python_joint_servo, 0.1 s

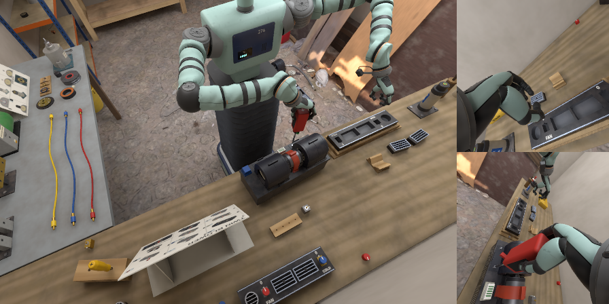R joints 87 45 -74 107 100 -60 31, 426 27 297, -1 -1 -100, 36 93 -1, 36, tips 11 13 105, 16 62 105, 3 63 105. L joints 68 93 -79 116 72 -57 82, 468 382 240, 0 0 -100, -99 -17 1, 9, tips 14 -24 91, 15 -55 91, 5 -37 62. Torso joints 336. Base. Camera 876 -418 992, -52 16 -84, 41 91 -8
right.servo_j([1.522, 0.777, -1.297, 1.873, 1.750, -1.050, 0.533])
right.gripper.move(0.036)
right.move_thumb(0.011, 0.013, 0.105)
right.move_index(0.016, 0.062, 0.105)
right.move_middle(0.003, 0.063, 0.105)
left.servo_j([1.180, 1.629, -1.378, 2.032, 1.257, -1.002, 1.431])
left.gripper.move(0.009)
left.move_thumb(0.014, -0.024, 0.091)
left.move_index(0.015, -0.055, 0.091)
left.move_middle(0.005, -0.037, 0.062)
torso.move(0.336)
base.move(0.000, 0.000, 0.000)

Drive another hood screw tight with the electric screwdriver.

right.servo_j([1.524, 0.778, -1.296, 1.874, 1.752, -1.052, 0.533])
right.gripper.move(0.021)
right.move_thumb(0.014, 0.042, 0.097)
right.move_index(0.016, 0.045, 0.101)
right.move_middle(0.004, 0.053, 0.102)
left.servo_j([1.179, 1.629, -1.378, 2.033, 1.255, -1.001, 1.432])
left.move_index(0.014, -0.054, 0.091)
